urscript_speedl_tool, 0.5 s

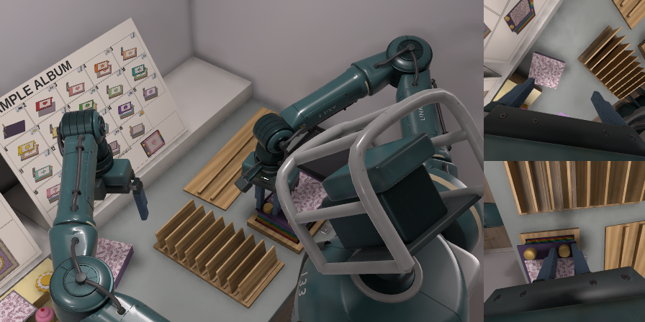R 59 970 845, -1 100 0, -88 -1 48, 28. L -245 883 751, 12 99 -6, 98 -13 -12, 110. Base. Camera 1037, 0 70 71, 100 0 0

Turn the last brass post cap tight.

speedl(in_tool([0.001, 0.000, -0.074, 0.00, 0.00, 0.00]), a=5) # right
rq_move(117) # right
speedl(in_tool([0.000, 0.000, 0.000, 0.00, 0.00, 0.00]), a=5) # left
rq_move(1) # left
set_base([0.000, 0.000, 0.000])
